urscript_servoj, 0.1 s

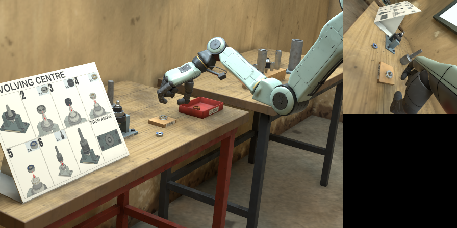R joints 29 25 88 38 -84 -72, 685 -177 876, 28 -9 -96, 69 71 13, 24, tips 22 27 129, 22 86 131, 8 53 89, -13 48 80. Torso joints 626. Camera 74 1704 1500, 29 -90 -32, -94 -33 7
servoj([0.5007, 0.4313, 1.5377, 0.6672, -1.4719, -1.2638])
rq_move(203)
set_thumb([0.022, 0.027, 0.129])
set_index([0.022, 0.086, 0.131])
set_middle([0.008, 0.053, 0.089])
set_ring([-0.013, 0.048, 0.080])
set_torso([0.626])

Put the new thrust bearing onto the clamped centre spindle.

servoj([0.4545, 0.4346, 1.5546, 0.5792, -1.4642, -1.0670])
set_ring([-0.013, 0.048, 0.079])
